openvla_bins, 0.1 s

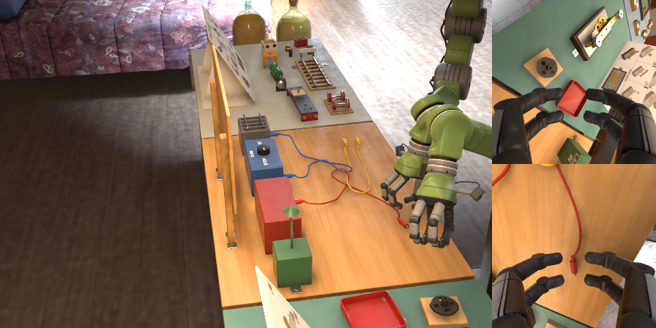R 400 109 1592, -18 92 36, 93 5 36, 29, tips 18 -22 131, 18 22 130, -18 22 131, -18 -23 130. L 371 169 1269, -19 98 -7, -53 -17 -83, 28, tips 18 22 130, 18 -22 130, -18 -22 130, -18 22 131. Base. Camera 970, -5 -86 -51

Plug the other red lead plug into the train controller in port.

128 129 128 130 130 125 58 128 128 128 128 128 128 128 128 128 128 128 128 128 128 128 128 128 128 56 128 128 128 128 128 128 128 128 128 128 128 128 128 128 128
